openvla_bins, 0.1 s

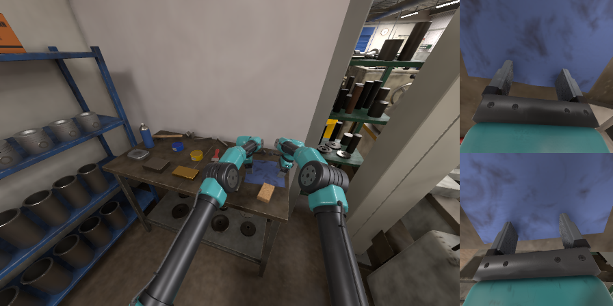R 313 114 966, -26 77 58, 17 -56 81, 76. L 132 96 995, 25 82 51, -17 56 -81, 76. Camera 659, 0 -83 -57

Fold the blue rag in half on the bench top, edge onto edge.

128 130 129 128 128 128 205 128 128 128 128 128 128 207
